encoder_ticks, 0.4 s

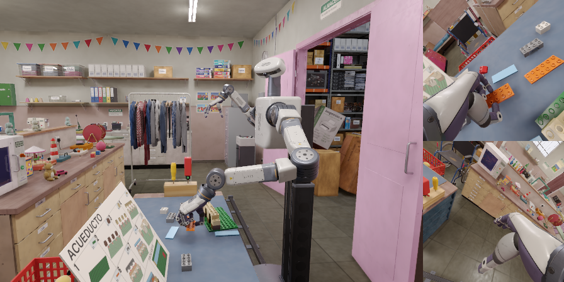R joints -44 73 89 122 92 -98 15, 339 -477 451, 0 0 -100, 100 0 0, 96, tips 15 -12 123, 21 106 124, 4 106 125, -13 107 122, -28 104 102. L joints 2 62 -14 94 57 -47 10, 503 459 60, -4 -3 -100, -100 5 4, 16, tips 17 -25 107, 17 -67 108, 6 -44 63, -10 -41 57, -22 -41 52. Torso joints 801. Base. Camera 491 1399 522, -7 -99 -13, -100 7 0
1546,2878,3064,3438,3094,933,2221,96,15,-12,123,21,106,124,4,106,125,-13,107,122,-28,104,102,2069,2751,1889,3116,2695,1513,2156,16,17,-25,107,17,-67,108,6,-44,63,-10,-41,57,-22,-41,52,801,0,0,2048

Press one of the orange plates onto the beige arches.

1546,2877,3064,3438,3094,933,2221,96,15,-12,123,21,106,124,4,106,125,-13,107,122,-28,104,102,1954,2783,1966,3354,2575,1400,2453,0,17,-31,104,18,-60,105,6,-45,63,-10,-42,57,-22,-42,51,801,0,0,2048
